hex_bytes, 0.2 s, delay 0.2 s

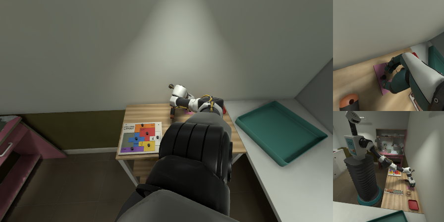R 150 706 699, 0 100 0, 78 0 62, 28, tips 15 26 124, 23 68 126, 6 68 125, -10 40 66, -21 39 59. Base. Head -68 47. Camera 749, 0 74 67, 100 0 0

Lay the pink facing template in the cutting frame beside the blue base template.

7FC80A82A800800800BCE80081F8008007DA8008007D77FF800800800800800800800800800800800
